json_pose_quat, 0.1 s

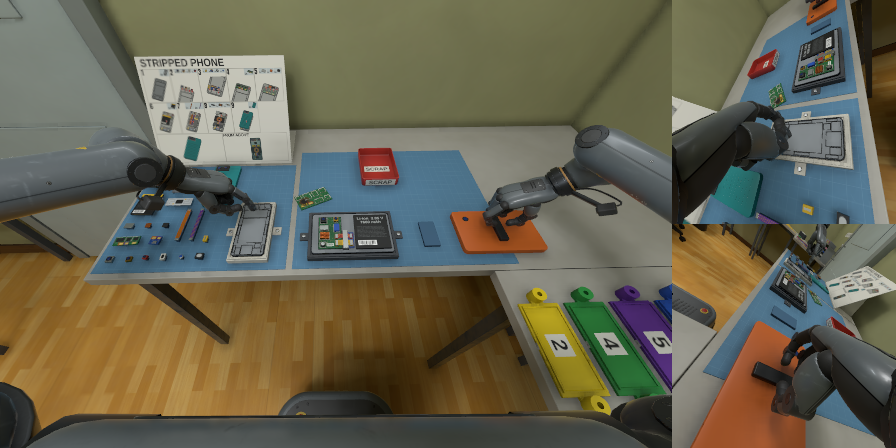R 526 -414 832, 0 3 -100, 16 99 3, 12, tips 17 26 108, 26 66 109, 6 44 75, -13 40 67. L 512 254 887, -4 5 -100, -60 80 7, 0, tips 35 -77 95, 30 -110 121, 6 -40 65, -13 -38 59. Base. Head 0 52. Camera 126 -1 1338, 62 0 -78, -1 -100 0
{"right": {"position": [0.526, -0.414, 0.832], "rotation": [0.002, -0.081, -0.997, -0.015], "gripper": 0.012, "thumb": [0.017, 0.026, 0.108], "index": [0.026, 0.066, 0.109], "middle": [0.006, 0.044, 0.075], "ring": [-0.013, 0.040, 0.067]}, "left": {"position": [0.512, 0.254, 0.887], "rotation": [0.012, 0.318, -0.948, -0.030], "gripper": 0.000, "thumb": [0.035, -0.077, 0.095], "index": [0.030, -0.110, 0.121], "middle": [0.006, -0.040, 0.065], "ring": [-0.013, -0.038, 0.059]}, "base": [0.000, 0.000, 0.000], "head": [-0.005, 0.900]}

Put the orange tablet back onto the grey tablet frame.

{"right": {"position": [0.527, -0.415, 0.830], "rotation": [0.002, -0.076, -0.997, -0.010], "index": [0.025, 0.066, 0.109], "ring": [-0.013, 0.040, 0.066]}, "left": {"thumb": [0.036, -0.077, 0.095], "ring": [-0.013, -0.038, 0.060]}, "head": [-0.006, 0.897]}
